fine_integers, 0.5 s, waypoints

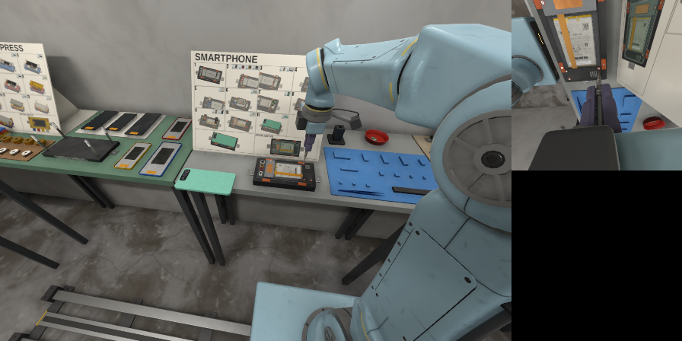R 444 112 101, 0 0 -100, 99 13 0, 7. Base. Head 8 46. Camera 20 196 426, 69 10 -72, 14 -99 0
44408,11179,10120,-20722,-23597,-15,696,0,0,0,1405,8022

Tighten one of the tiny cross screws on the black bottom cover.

44436,10981,9720,-16571,-26669,-12,47,2,-66,0,1402,8025
